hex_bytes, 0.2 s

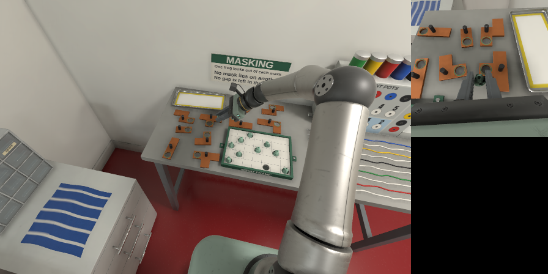R 60 632 605, -72 69 9, 12 -1 99, 20. Camera 704, 0 79 61, 100 0 0

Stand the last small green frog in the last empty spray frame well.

6D064C6C291E7FD6EFDC9
